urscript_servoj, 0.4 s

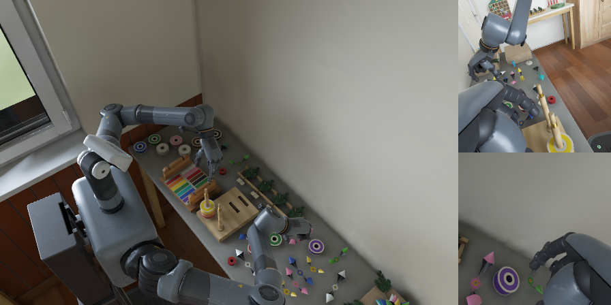R joints 70 65 -96 113 26 -67 99, 606 -201 142, 10 -15 -98, 97 -20 13, 47, tips 17 3 124, 27 89 125, 6 43 75, -13 40 67. L joints 24 69 -18 125 112 -80 -20, 406 163 251, -35 -7 -93, -22 98 1, 48, tips 17 -2 124, 28 -90 125, 6 -44 75, -13 -40 67. Torso joints 693. Camera 68 -662 1479, 30 55 -78, 88 -48 -1
servoj([1.2284, 1.1376, -1.6840, 1.9796, 0.4597, -1.1720, 1.7250]) # right
rq_move(130) # right
set_thumb([0.017, 0.003, 0.124]) # right
set_index([0.027, 0.089, 0.125]) # right
set_middle([0.006, 0.043, 0.075]) # right
set_ring([-0.013, 0.040, 0.067]) # right
servoj([0.4233, 1.2099, -0.3061, 2.1896, 1.9604, -1.4028, -0.3547]) # left
rq_move(127) # left
set_thumb([0.017, -0.002, 0.124]) # left
set_index([0.028, -0.090, 0.125]) # left
set_middle([0.006, -0.044, 0.075]) # left
set_ring([-0.013, -0.040, 0.067]) # left
set_torso([0.693])

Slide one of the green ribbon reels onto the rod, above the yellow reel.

servoj([1.1684, 1.0482, -1.5973, 1.9201, 0.4797, -1.2401, 1.9851]) # right
rq_move(127) # right
set_thumb([0.017, 0.002, 0.124]) # right
set_index([0.027, 0.090, 0.125]) # right
set_middle([0.006, 0.044, 0.075]) # right
servoj([0.2523, 1.3358, -0.1345, 2.0313, 2.0422, -1.3884, -0.4609]) # left
rq_move(126) # left
set_thumb([0.017, -0.001, 0.124]) # left
set_middle([0.006, -0.044, 0.074]) # left
set_torso([0.697])
